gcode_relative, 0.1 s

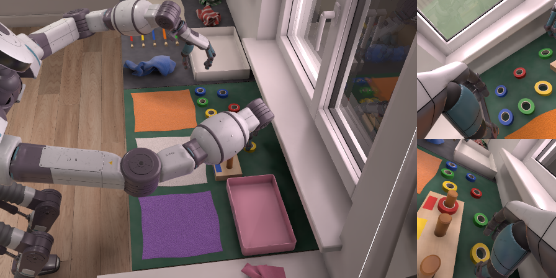R 957 117 52, 0 0 -100, 27 96 0, 62, tips 21 17 153, 30 99 155, 5 99 155. L 768 461 147, -1 0 -100, -99 -12 1, 62, tips 21 -16 153, 30 -99 155, 5 -99 155. Base. Camera 675 -1175 1287, 7 72 -69, 100 -6 4

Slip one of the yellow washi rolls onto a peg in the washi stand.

T1 G91 G1 X0.0 Y0.0 Z-2.0 A0.0 B0.0 C0.0 S62.3
T2 G91 G1 X0.0 Y0.0 Z0.0 A0.0 B0.0 C0.0 S62.4
